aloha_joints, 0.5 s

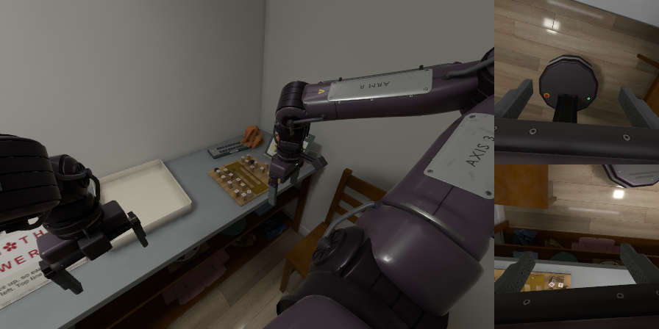R joints 22 131 -25 123 -70 32 112, 307 -461 273, 0 0 -100, 0 100 0, 110. L joints 151 -6 -137 100 -25 52 -159, 443 -35 293, 0 0 -100, 0 -100 0, 110. Torso joints 739. Base. Camera 112 -69 667, 54 -61 -58, -75 -66 0
[2.633, -0.109, -2.386, 1.737, -0.444, 0.906, -2.778, 1.00, 0.390, 2.280, -0.443, 2.153, -1.215, 0.555, 1.958, 1.00, 0.739, 0.000, 0.000, 0.000]

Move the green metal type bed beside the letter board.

[2.634, -0.110, -2.385, 1.736, -0.445, 0.907, -2.777, 1.00, 0.443, 2.268, -0.737, 2.089, -1.086, 0.436, 1.716, 0.96, 0.739, 0.000, 0.000, 0.000]
